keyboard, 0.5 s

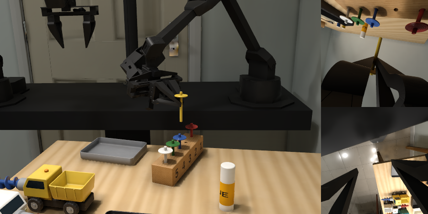R -246 95 953, 0 100 2, 99 0 -11, 66. L 38 207 730, 60 23 -77, 78 4 62, 5. Camera 349, -1 29 96, 100 2 0

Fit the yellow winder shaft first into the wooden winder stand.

L> d9 f33 w2 i2 l1 x5
